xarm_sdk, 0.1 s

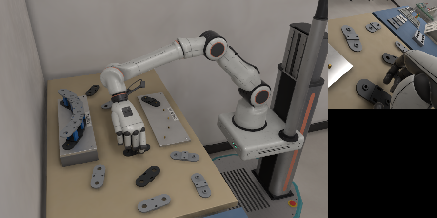R 666 166 19, 0 0 -100, -20 98 0, 30, tips 23 31 156, 23 103 158, 9 62 106, -14 57 94, -30 55 84. Base. Camera 809 1116 828, -22 -81 -55, -96 27 0
arm.set_servo_cartesian([666.0, 166.0, 18.9, -179.8, 0.2, -168.7])
arm.set_gripper_position(185)
arm.move_thumb(23.0, 31.3, 156.3)
arm.move_index(22.8, 102.7, 158.3)
arm.move_middle(8.8, 61.7, 105.5)
arm.move_ring(-14.0, 57.0, 93.7)
arm.move_little(-30.1, 55.4, 84.4)
base.move(0.0, 0.0, 0.0)

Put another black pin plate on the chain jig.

arm.set_servo_cartesian([665.1, 166.1, 16.4, -179.8, 0.0, -169.0])
arm.set_gripper_position(186)
arm.move_thumb(22.8, 31.1, 156.4)
arm.move_index(22.8, 102.8, 158.3)
arm.move_middle(8.8, 61.7, 105.7)
arm.move_ring(-14.2, 56.9, 93.8)
arm.move_little(-30.2, 55.1, 84.1)
